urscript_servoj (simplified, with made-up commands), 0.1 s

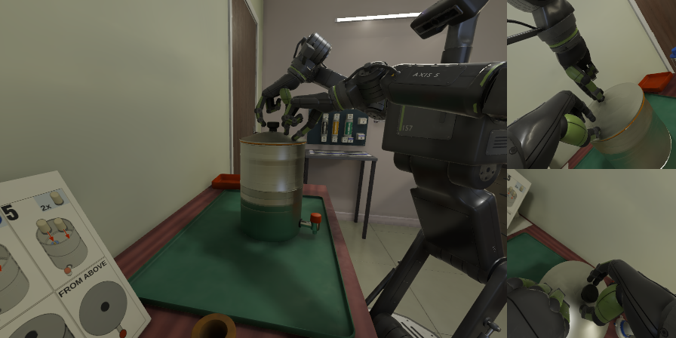R joints 119 30 -103 102 78 -93 99, 514 -132 341, 0 -1 -100, 87 -50 0, 45, tips 15 17 124, 24 77 125, 6 78 125, -10 41 60, -22 40 53. L joints 84 33 -78 115 46 -45 47, 491 -61 314, 32 -39 -86, -56 66 -50, 3, tips 16 -34 125, 16 -60 125, 6 -44 75, -10 -40 66, -22 -39 60. Torso joints 470. Base. Camera 766 503 359, -28 -93 -23, -96 28 1
right: servoj([2.0828, 0.5203, -1.7963, 1.7874, 1.3673, -1.6288, 1.7227])
right: rq_move(135)
right: set_thumb([0.015, 0.017, 0.124])
right: set_index([0.024, 0.077, 0.125])
right: set_middle([0.006, 0.078, 0.125])
right: set_ring([-0.010, 0.041, 0.060])
right: set_little([-0.022, 0.040, 0.053])
left: servoj([1.4614, 0.5742, -1.3647, 2.0065, 0.7988, -0.7792, 0.8187])
left: rq_move(246)
left: set_thumb([0.016, -0.034, 0.125])
left: set_index([0.016, -0.060, 0.125])
left: set_middle([0.006, -0.044, 0.075])
left: set_ring([-0.010, -0.040, 0.066])
left: set_little([-0.022, -0.039, 0.060])
set_torso([0.470])
set_base([0.000, 0.000, 0.0000])

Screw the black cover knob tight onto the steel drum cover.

right: servoj([2.0556, 0.6562, -1.7484, 1.8621, 1.3388, -1.4194, 1.3377])
right: rq_move(131)
right: set_index([0.024, 0.078, 0.125])
right: set_middle([0.006, 0.077, 0.125])
right: set_ring([-0.010, 0.040, 0.064])
right: set_little([-0.021, 0.039, 0.058])
left: servoj([1.4599, 0.5729, -1.3654, 2.0037, 0.7965, -0.7781, 0.8180])
left: rq_move(238)
left: set_thumb([0.014, -0.031, 0.125])
left: set_index([0.015, -0.061, 0.125])
left: set_middle([0.006, -0.044, 0.074])
left: set_little([-0.021, -0.039, 0.060])
set_base([0.000, 0.000, -0.0003])
